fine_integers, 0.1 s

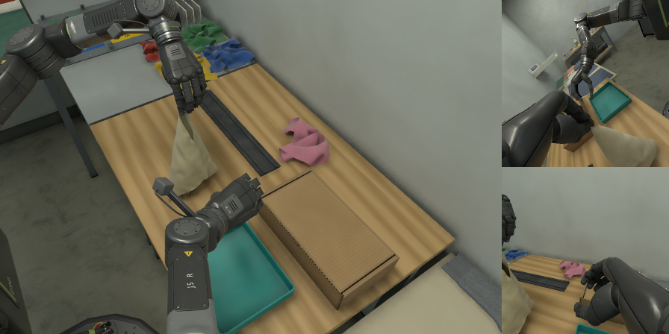R 519 -66 194, 29 61 -74, 94 -6 33, 34, tips 14 23 124, 21 71 125, 4 71 125, -13 72 122, -28 74 110. L 519 139 276, -3 -24 -97, 12 96 -24, 0, tips 13 -48 123, 22 -51 126, 5 -53 127, -13 -47 122, -27 -49 109. Base. Camera 286 -503 841, 35 55 -76, 84 -54 0
51886,-6629,19377,-18851,-19895,-10119,3370,1449,2271,12402,2081,7137,12511,384,7145,12519,-1272,7199,12176,-2796,7364,10961,51913,13885,27596,-1990,-31007,3759,0,1258,-4775,12279,2169,-5134,12598,508,-5290,12721,-1264,-4700,12180,-2723,-4862,10925,0,0,0

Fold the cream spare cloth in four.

51746,-6158,18817,-19320,-20194,-9715,3366,1463,2319,12406,2077,7059,12510,387,7066,12517,-1269,7120,12172,-2795,7298,10961,51976,15815,25691,-1581,-31004,4069,0,1884,-7426,10788,1882,-3071,11636,469,-4046,12062,-1264,-4695,12181,-2729,-4856,10924,1,0,-2
